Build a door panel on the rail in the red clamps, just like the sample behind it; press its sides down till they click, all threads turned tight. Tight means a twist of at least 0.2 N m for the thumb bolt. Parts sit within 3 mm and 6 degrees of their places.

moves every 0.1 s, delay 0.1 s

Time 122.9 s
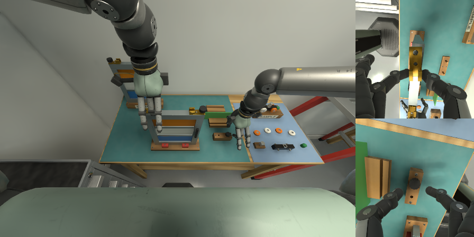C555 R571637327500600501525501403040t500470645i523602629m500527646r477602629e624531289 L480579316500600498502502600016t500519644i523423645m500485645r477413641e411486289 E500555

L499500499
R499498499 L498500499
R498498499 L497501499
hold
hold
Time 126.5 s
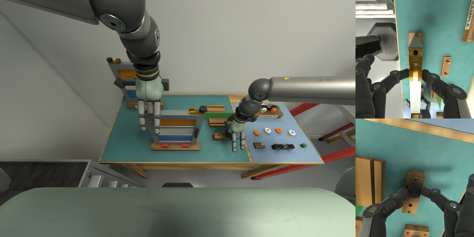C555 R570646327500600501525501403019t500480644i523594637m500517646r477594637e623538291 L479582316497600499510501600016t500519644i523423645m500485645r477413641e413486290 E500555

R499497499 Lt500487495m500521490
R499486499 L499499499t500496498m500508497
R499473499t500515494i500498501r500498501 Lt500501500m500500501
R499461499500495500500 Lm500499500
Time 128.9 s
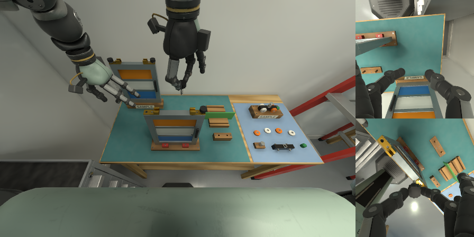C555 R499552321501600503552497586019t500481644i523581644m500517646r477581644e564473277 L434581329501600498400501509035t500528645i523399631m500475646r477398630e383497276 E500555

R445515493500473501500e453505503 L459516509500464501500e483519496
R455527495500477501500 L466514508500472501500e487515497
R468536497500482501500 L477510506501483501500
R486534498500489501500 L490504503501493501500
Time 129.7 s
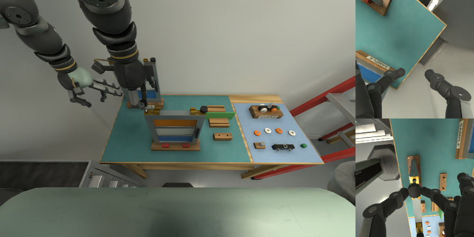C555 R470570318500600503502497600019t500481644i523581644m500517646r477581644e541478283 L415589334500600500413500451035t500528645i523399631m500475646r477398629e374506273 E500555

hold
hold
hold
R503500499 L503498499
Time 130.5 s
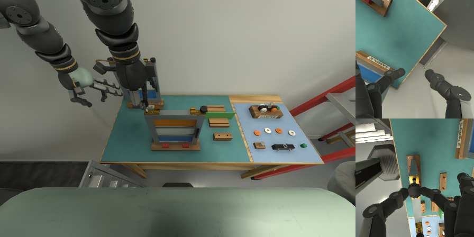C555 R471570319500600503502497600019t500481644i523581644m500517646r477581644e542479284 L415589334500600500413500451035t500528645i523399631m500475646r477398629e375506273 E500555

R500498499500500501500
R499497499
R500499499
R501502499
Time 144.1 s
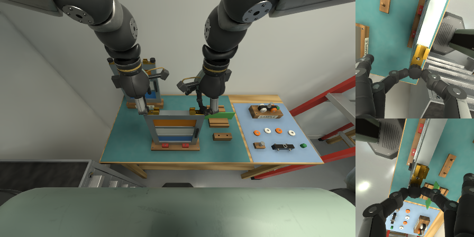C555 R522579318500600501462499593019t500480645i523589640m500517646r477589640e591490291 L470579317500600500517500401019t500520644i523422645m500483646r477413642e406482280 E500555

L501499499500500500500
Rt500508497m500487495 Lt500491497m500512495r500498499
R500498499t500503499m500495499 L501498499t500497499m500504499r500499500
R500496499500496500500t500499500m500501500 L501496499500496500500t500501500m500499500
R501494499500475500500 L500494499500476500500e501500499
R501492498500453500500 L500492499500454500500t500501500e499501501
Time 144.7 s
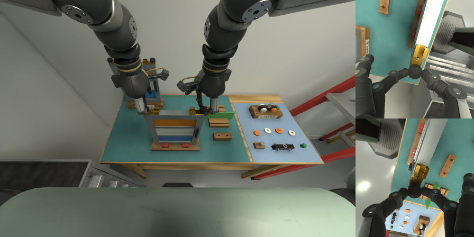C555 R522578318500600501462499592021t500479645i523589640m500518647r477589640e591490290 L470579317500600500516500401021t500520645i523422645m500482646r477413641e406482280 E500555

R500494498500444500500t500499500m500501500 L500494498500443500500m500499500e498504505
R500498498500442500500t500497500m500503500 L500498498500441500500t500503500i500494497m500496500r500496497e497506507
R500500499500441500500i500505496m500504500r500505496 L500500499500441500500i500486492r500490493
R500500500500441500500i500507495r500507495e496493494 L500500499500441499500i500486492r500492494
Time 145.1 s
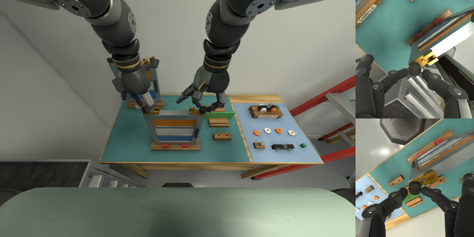C555 R522576318499600501408499538024t500478645i523589640m500520647r477589640e590487287 L470577317500600500582500442024t500522645i523421645m500481646r477414642e405483281 E500555

R500499499500441499500i500511492r500508494 L501499499500442499500i500487491m500498500r500487490
R500499498500441499500i500509493r500509493 L500499498500441500500i500489492r500491493e499505506
R500500498500441500500e496494494 L500500498500441500500i500491493
R500500499500442500500i500504496 L500500499500441500500i500494495r500496497
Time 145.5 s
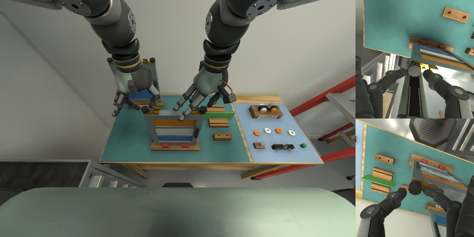C555 R522576318500600501412500452029t500476645i523598633m500523647r477597634e589484284 L470577317500600500596500527029t500524645i523404635m500477646r477405636e403486284 E500555

R501499499500441500500r500503497e495493493 L501499499500441500500i500497497r500496496e499506506
R500499499500441500500i500502498r500502498 L500499499500441500500r500496497
R500499499500442500500i500504496r500502498 L500499499500442500500i500497497e499505505
R500499499500442499500i500504496r500504497 L500500499500442500500
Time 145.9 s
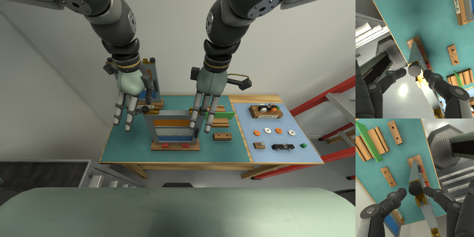C555 R522576318499600501482501402029t500476645i523599633m500523647r477600632e587481281 L470577317500600500540500592030t500524645i523400632m500477646r477400631e402489286 E500555

R500499499500441499500e498500501 L500499499500441500500e502498500
R500500498500442500500r500502498 L500499499500442500500e502495497
R501500498500441500500 L501499499500441500500
R501499499500441500500e500502502 L501500498500442500500e499505505
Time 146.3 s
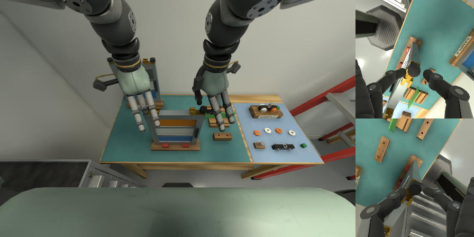C555 R522576318499600501564501423029t500476645i523599633m500523647r477603629e586480280 L470577317500600500455500589030t500524645i523400632m500477646r477398629e402489286 E500555

R500499499500441500500i500504496 L500500498500442499500e500500500
R500500499500442500500e499500501 L499500499500441500500e501496496
R500499498500441500500e500503504 L500499499500441500500
R500499498500440500500 L500499498500441500500
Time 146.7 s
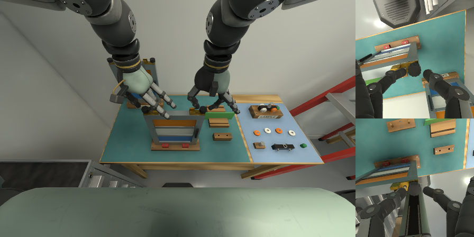C555 R522576318499600501600501500029t500476645i523598633m500523647r477603629e586480280 L470577317500600500403500523030t500524645i523400632m500477646r477398629e402489286 E500555

R500499499500442500500i500504496 L500499499500442500500e498504503
R500500499500441499500e499501502 L500499499501441500500e502496496
R500499499500441500500 L500499498501441500500e502496497
R500499499500446500500 L501499498500446499500
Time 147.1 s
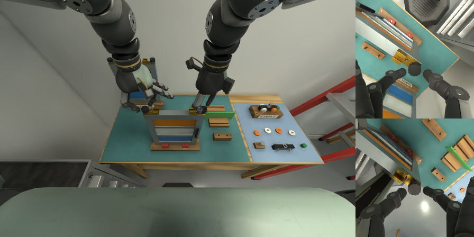C555 R522576318499600501571500571029t500476645i523598633m500523647r477603629e586480280 L470577317500600500415500448030t500524645i523400632m500477646r477398629e402489286 E500555

R501499499500465500500i500504496 L501500499500465499500
R500500499 L500500500500487500500
hold
R500499499500500500500
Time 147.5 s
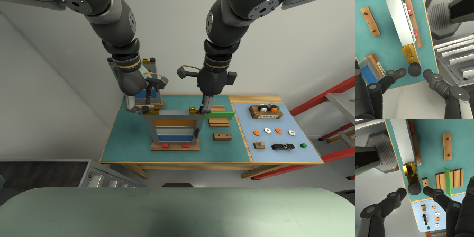C555 R522576318499600501515499599029t500476645i523598633m500523647r477603629e586479279 L470577317500600500462500407030t500524645i523400632m500477646r477398629e402490288 E500555

Ri500504496 L500499498
hold
R500500498t500501500i500505496m500498500 Lt500499500i500497497m500501500
R500503498t500505500m500495500 L500503499t500495500m500504500
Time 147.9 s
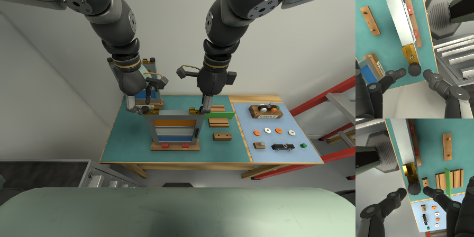C555 R522576318499600501515499599029t500476645i523598634m500523647r477603629e585479279 L470577317500600500463500407030t500524645i523400632m500477646r477398629e402490288 E500555

R501506499500504500500m500495500 L500506499500504500500
R501505500501525500500t500502500m500499500 L500505499500524500500t500495500i500497497m500504500e502498499
R500502499501547500500t500502499i500501499m500495498r500499501 L501501499500546500500t500499500e503494496
R500500498500557500500t500506498i500498502m500488496r500494505 L501499499500557500500t500495498i500499499m500509497r500503503
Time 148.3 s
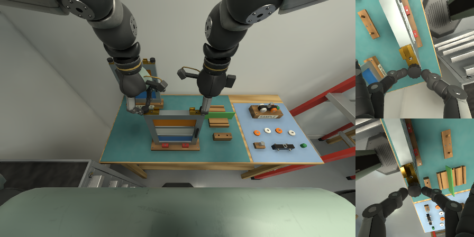C555 R522578318499600501522499598023t500479645i523601631m500520647r477603629e586480281 L470579317500600500456500410023t500521645i523401632m500480646r477398629e402490288 E500555

R500499499500558501500t500511496i500494505m500483493 L500500499500559500500t500491496i500502502m500515494r500506505e503495496
R500499499500558501500i500492506r500494505 L500500499500559500500t500489496i500505504m500517493
R500499499501559500500t500512496i500492506m500483494r500494505e502506507 L500499498501559500500t500489496i500506505r500506505e504494495
R500499499500559500500i500493505m500484494r500494505 L500499498501559500500i500506504r500506505
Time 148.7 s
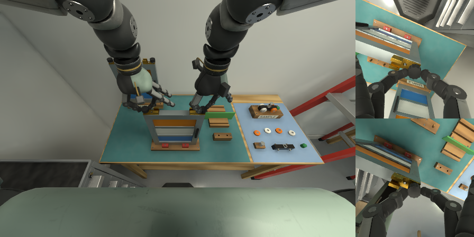C555 R522578318499600501592501539020t500480644i523596635m500517646r477597634e588484284 L470579317500600500401500483020t500519644i523403634m500482646r477402633e403488286 E500555

R499499499500558500500i500493504r500493505 L500499499500558500500i500505503r500507505e504494495
R500499499500559500500i500494504 L500499499500558501500i500503502m500516494r500506504
R500499499501560500500t500511496i500494503e501505506 L500499498500559501500
R500499499501560500500i500494503r500496502 L500499498500560500500r500505503
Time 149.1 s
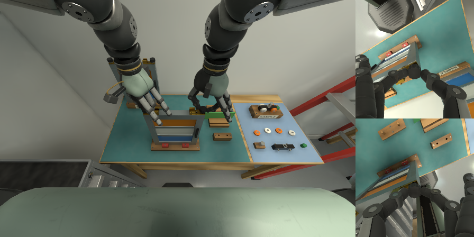C555 R522578318499600501589501454019t500480644i523588640m500517646r477590639e589487287 L470579317500600500424500565019t500519644i523413641m500482646r477410639e404485283 E500555

R500499499500559500500 L499499499500559500500e504493494
R500499500500559501500i500495502r500496503 L499499499500559500500i500498498r500505503
R501499500500559501500i500495502r500495503e502506505 L500499498500559501500e501501502
R500499499500559500500r500497502 L500499499501558501500
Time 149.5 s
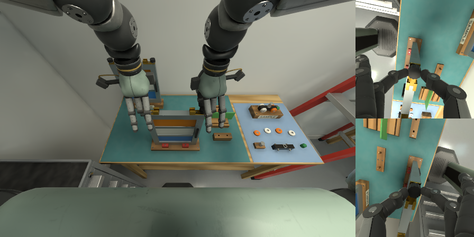C555 R522579318499600501530501405019t500480644i523582643m500517646r477586641e591490290 L470579317500600500492500600019t500519644i523413642m500482646r477414641e406483281 E500555

R500499499500559500500r500501499e498499500 L499499499500559500500
R501499499501559500500m500483493r500501499e498496497 L499499499500559500500r500502501e501499499
R501499499501558500500 L499499499500558500500e498503504
R500499499500560500500r500498501 L499499499500559500500
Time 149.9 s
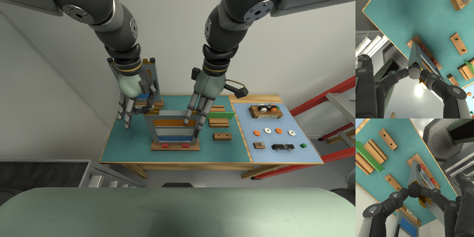C555 R522578318499600501446500416019t500480644i523578645m500517646r477584643e591490290 L470579317500600500572500570019t500519644i523416643m500482646r477416643e406483281 E500555

R501499499500559500500e499500500 L500499500501559500500
R501499499500559500500r500497501e498496495 L500499499501559500500e500502502
R500499498500559500500 L500499499501559500500
R500499499500559501500e501505504 L500499500500559500500
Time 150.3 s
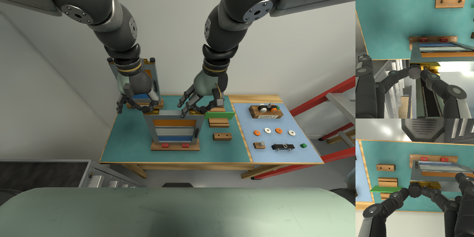C555 R522578318499600501400499500019t500481644i523578645m500518646r477582644e591490290 L470579317500600500598500478019t500519644i523416643m500482646r477417643e405483281 E500555

R501499499500559501500r500497501e500499499 L500499499500559501500
R501499498500558500500e498496497 L500499499501558501500
R500499498500555500500 L500499499500555500500
R500499499500534500500 L500499499500534500500
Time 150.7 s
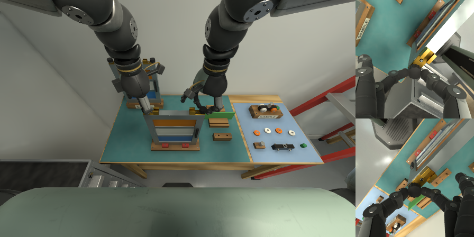C555 R522579318499600501437499578019t500481644i523578645m500518646r477579645e591490290 L470579317500600500545500410019t500519644i523416643m500482646r477417643e407481279 E500555

R500499499500512500500 L500499499500512500500
Rt500509497m500486495 Lt500491497m500513496r500502501
Rt500505498m500491497r500499501 Lt500495499m500508498
Rt500503499m500494498r500499500 Lt500497499i500496497m500505499r500501500
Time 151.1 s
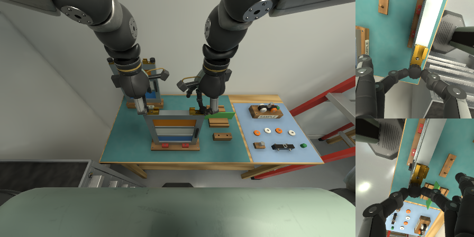C555 R522579318499600501463499593020t500480644i523578645m500518646r477578645e591491291 L470579317500600500516500401020t500519644i523416643m500482646r477418644e407480279 E500555

R500498499t500501500m500498500r500500499 L500498499t500499499i500498499m500502499r500499500
R500497499500496500500t500501500m500499500r500501500 L500497499500496500500t500500499i500499500m500500499r500498499
R500494499500476500500t500500499m500500499r500501500e498493494 L500494499500476500500
R500492499500454500500t500500499m500500499e497490491 L500492499500454500500t500501500m500499500
R500494498500443500500t500499500m500501500e497491492 L500495498500443500500
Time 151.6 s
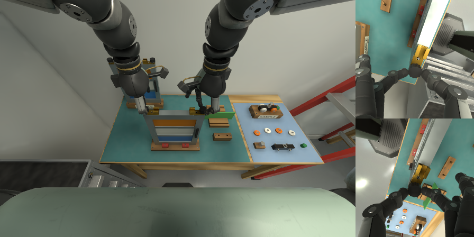C555 R522577318499600501449499586022t500479645i523578645m500519647r477579645e591490290 L470578317500600500531500405022t500521644i523416643m500481646r477417643e407481278 E500555

R500498498500442500500t500497500i500507497m500504500r500507497e497493494 L500498499500442500500t500503501i500492495m500497501r500492495
R500500499500441500500i500516491r500514492 L500499500501441500500t500503501i500487491m500497501r500488492
R500500500500441500500t500497500i500516490m500503500r500515491 L500500499500442500500r500487491
R501500499500441499500i500515490r500513491e496493494 L501500498500442500500t500502500i500494495m500498500r500488491e498506506
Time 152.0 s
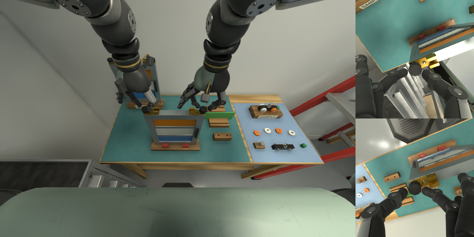C555 R522576318499600501402499517026t500478644i523584642m500521646r477584642e590487287 L470577317500600500592500462025t500522645i523410639m500479646r477411640e405483281 E500555

R501499499501442499500i500510493r500512492 L501500499500441500500i500496496r500491493
R500498498500442500500i500507495r500509493e496492493 L500499498500441500500i500496496r500494495
R500499498500441500500i500504496 L500499498500441500500
R500500499500441500500e495493494 L500499499500441500500e498505505
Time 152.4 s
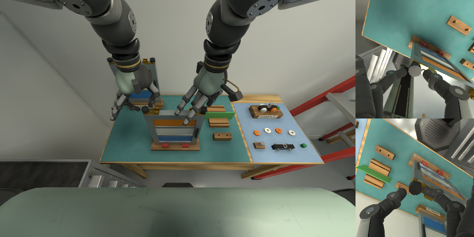C555 R522576318499600501424500435029t500476644i523600632m500522646r477600632e588483284 L470577317500600500588500547029t500524645i523406637m500478646r477399631e403486284 E500555

R500500499500442499500i500502498 L501500500500442500500r500499499
R500499499500441499500r500501499e494493493 L500499499500442500500i500495496e499505505
R500499499500442500500 L500499499501442500500
R500499499500441500500e500500501 L500499498501441500500
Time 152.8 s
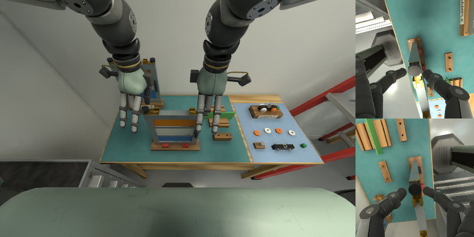C555 R522576318500600501502501400029t500476644i523602629m500522646r477602630e586480281 L470577317500600500520500598029t500524645i523405636m500477646r477398629e402488286 E500555

R500500498500442500500 L500500498500442500500i500496497e499505505
R500500499500441500500 L501500499500441499500i500496497e502497498
R501499499500441500500e500502503 L500500499500441499500i500496496e502496497
R501499498500441499500 L500499498500441500500i500496497
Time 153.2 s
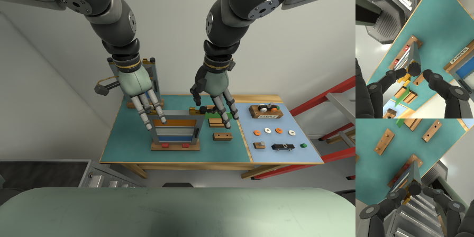C555 R522576318499600501579501438029t500476644i523603629m500522646r477603629e586479279 L470577317500600500437500578029t500524645i523401632m500477646r477398629e402489287 E500555

R500500499500441500500 L500499499500441500500i500496496e500505505
R500499499500442500500e500502502 L500499500500442499500e502497497
R500499499500442500500 L500499499500442499500i500498498
R500499498500440500500 L501499498500441500500e500501502
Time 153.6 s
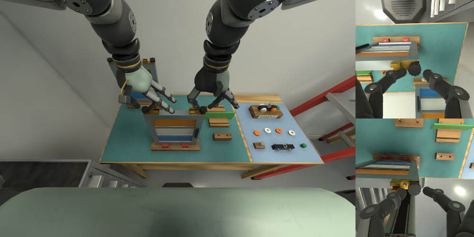C555 R522576318499600501599501511029t500476644i523603629m500522646r477603629e586480280 L470577317500600500401500512029t500524645i523398630m500477646r477398629e402489286 E500555

R500499499500441500500e500502503 L500500498500441500500
R500499499500441499500 L500499498500441500500
R501500499500445500500 L500499499500446499500
R500500499500465500500 L500500499500466500500e499503503
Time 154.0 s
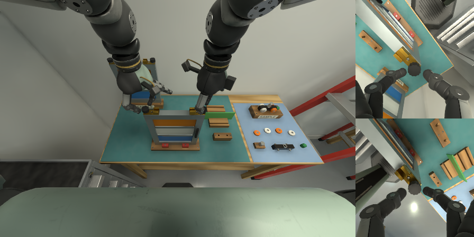C555 R522576318499600501545500589029t500476644i523603629m500522646r477603629e586480280 L470577317500600500436500423029t500524645i523397629m500477646r477398629e402490288 E500555

L500500499500487500500
hold
hold
R501503499m500499500 L500503499t500499500m500501500
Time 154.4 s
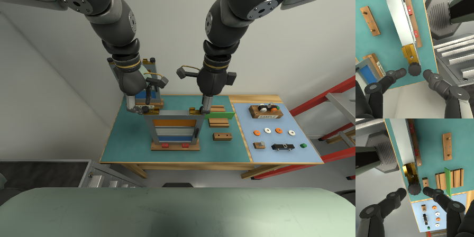C555 R522576318499600501516499599029t500476644i523603629m500522646r477603629e586479279 L470577317500600500463500407029t500524645i523397629m500477646r477398629e401491289 E500555

R500506499500504500500t500504500m500496500 L500506499500505500500t500495500m500505500
R500505499500524500500 L500505499500525500500
R500501499501546500500m500496500 L500501499500546500500m500504500e502496497
R500499498501556500500t500499500m500500501 L500499498500556500500t500497499i500501501m500504498r500501501
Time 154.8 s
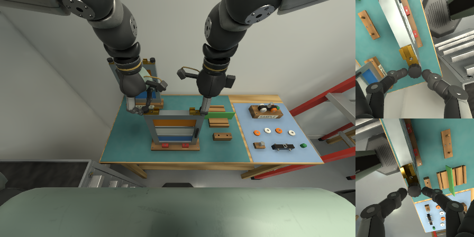C555 R522578318499600501523499597026t500477644i523603629m500520646r477603629e586480281 L470579317500600500455500411025t500522645i523397629m500480646r477398629e401492289 E500555

R500499498500558501500t500503499i500498502m500494498r500498502e504507507 L501499498501558500500t500494498i500505505m500511496r500504503
R500500499500559501500t500508497i500495504m500487495r500494505 L501499499501558500500t500490496i500506505m500518493r500506505
R500499499500559500500t500511496i500494505m500483493 L500499499500559501500i500506505r500506505e505493495
R500499499500558500500t500510497i500494505r500494505 L500499498500558501500t500489496i500506505r500506505
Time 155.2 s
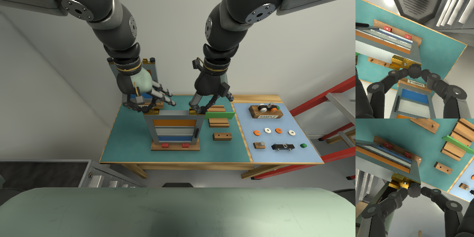C555 R522578318499600501588501548022t500479644i523602630m500518646r477602630e588483284 L470579317500600500404500473021t500520645i523399631m500482646r477400631e402490287 E500555

R500499499501559500500t500510497i500494505r500494505e502506507 L500499498500559500500i500506505m500517494r500506505e504493495
R500499499501558500500i500493505m500485494r500493505 L499499499500558500500i500507505r500507504
R500499499500559500500i500493505r500493505 L499499499500559500500r500507504
R500499499500558500500i500493504r500493504e501506507 L500499499500558500500r500507504e504494495
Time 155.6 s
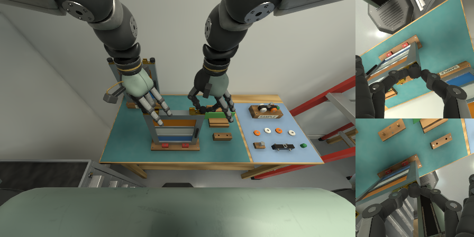C555 R522578318499600501588501453019t500480644i523594636m500517646r477593637e589486287 L470579317500600500425500566020t500519644i523407638m500482646r477408637e403487285 E500555

R500499499500559500500i500493504r500493504 L500499499500559500500i500504503r500507504
R500499499501559500500i500493504r500494504e501506506 L499499498501559501500i500505503r500507504
R500499500500559500500i500493504r500494503 L499499499501559501500i500504502r500507503
R500499499500559501500i500493504e501506505 L499499499500559500500i500501500r500506503e505493494
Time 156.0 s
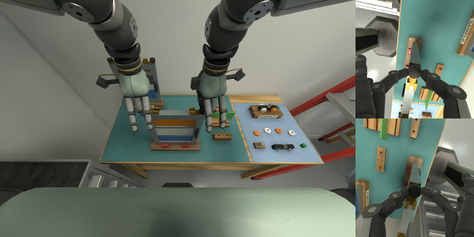C555 R522578318499600501530501405019t500480644i523586641m500517646r477586641e590489290 L470579317500600500492500600020t500519644i523411640m500482646r477416642e405484283 E500555

R500499499500559501500e500499499 L499499499500559500500i500501501
R500499499500559500500m500484494r500497501e498496497 L499499499500559500500i500504502e499502503
R500499499500559500500 L499499499500559500500i500503501
R500499500500559500500e500504504 L499499500500559500500i500499499
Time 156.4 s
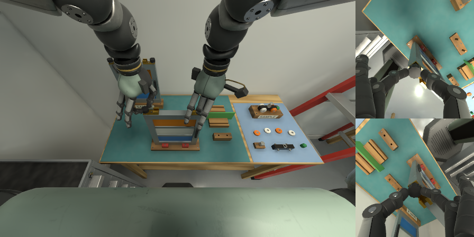C555 R522578318499600501437500422019t500480644i523579645m500517646r477580644e591490290 L470579317500600500579500561019t500520644i523415643m500483646r477422645e405483281 E500555

R501499499500559500500e498497498 L500499499501558500500i500501500e500501502
R500499499500559500500e498496497 L500499499501558500500i500503501
R500499499500559500500 L500499500500559500500
R501499499501558500500e502505504 L500499500500558501500i500504502
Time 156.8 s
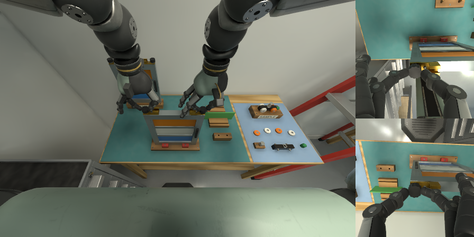C555 R522578318499600501400499501019t500481644i523578645m500518646r477579645e591490290 L470579317500600500597500478019t500520644i523418643m500483646r477422645e405483281 E500555

R501499499501559501500e499497498 L500499499501559500500e499504504
R500499499500558501500e498496497 L500499499501559500500
R500499499500555500500 L500499499500555500500
R501499499500534500500 L501499499500534501500
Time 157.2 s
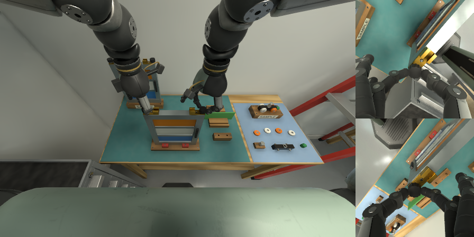C555 R522579318499600501437499577019t500480644i523578645m500517646r477579645e591490290 L470579317500600500545500410019t500520644i523422645m500483646r477422645e405483281 E500555

R501499499500512500500 L501499499500512500500
hold
hold
Rt500507498m500488496 Lt500492497m500512495
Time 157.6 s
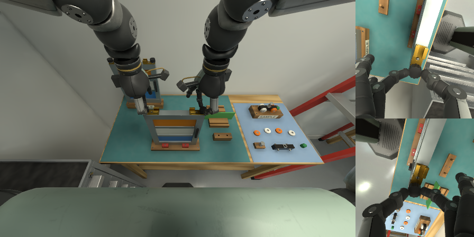C555 R522578318500600501463499593019t500480644i523578645m500517646r477579645e591491291 L470579317500600500516500401019t500520644i523422645m500483646r477422645e406482280 E500555

R501497499500496500500t500502499m500496499 L501497499500496500500t500497499m500504499
R501494499500476500500t500499500m500501500e499494494 L500494499500476500500t500501500m500499500
R500492499500454500500e498491491 L500492499500454500500
R500494498500443500500t500499500e497491492 L500494498500443500500t500502500m500499500
